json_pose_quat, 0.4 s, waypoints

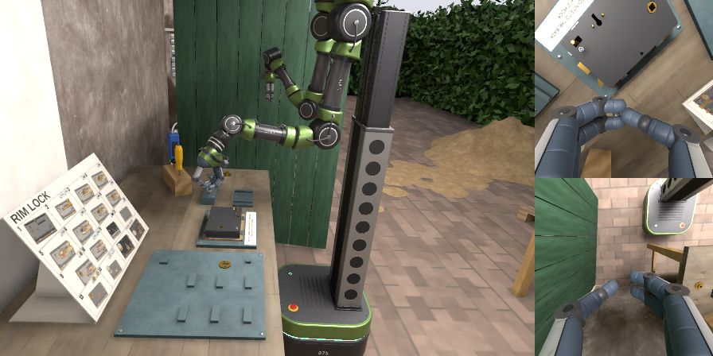R 325 -469 303, -1 0 -100, -8 100 0, 16, tips 0 -17 146, 12 16 147, -12 16 146. L 530 365 108, 10 9 -99, 72 68 13, 0, tips 0 6 129, 12 -6 130, -12 -5 130. Base. Camera 339 1507 616, -2 -93 -37, -100 -1 6
{"right": {"position": [0.325, -0.469, 0.303], "rotation": [0.003, 0.040, -0.999, -0.001], "gripper": 0.016, "thumb": [0.000, -0.017, 0.146], "index": [0.012, 0.016, 0.147], "middle": [-0.012, 0.016, 0.146]}, "left": {"position": [0.530, 0.365, 0.108], "rotation": [0.029, 0.394, 0.917, 0.060], "gripper": 0.000, "thumb": [0.000, 0.006, 0.129], "index": [0.012, -0.006, 0.130], "middle": [-0.012, -0.005, 0.130]}, "base": [0.000, 0.000, 0.000]}

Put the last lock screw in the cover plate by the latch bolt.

{"right": {"rotation": [0.002, 0.041, -0.999, 0.000], "middle": [-0.012, 0.015, 0.146]}, "left": {"position": [0.523, 0.440, 0.065], "rotation": [0.026, 0.369, 0.927, 0.066], "thumb": [0.000, 0.006, 0.130], "index": [0.012, -0.006, 0.131], "middle": [-0.012, -0.005, 0.131]}}
